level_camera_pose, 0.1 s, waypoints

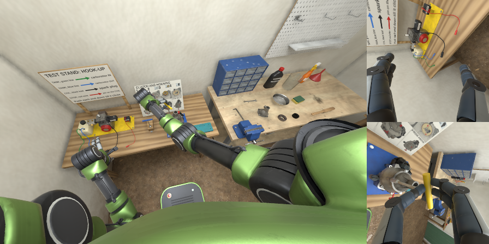R -125 692 576, 59 58 56, 41 -81 41, 7, tips 0 -12 144, 12 12 146, -12 12 146. L -457 687 235, -46 65 61, 39 76 -51, 126, tips 0 75 145, 12 -74 147, -12 -74 147. Base. Head -12 58. Camera 1833, 0 85 53, 100 0 0
R469673394559558556541419541007t500500500i500500500m500500500 L386672309454565561539576449126t500500500i500500500m500500500 B500500500 E500500

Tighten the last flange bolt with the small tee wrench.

R469673394565558549546419536000t500524487i500478490m500478489 B500499500 E498500
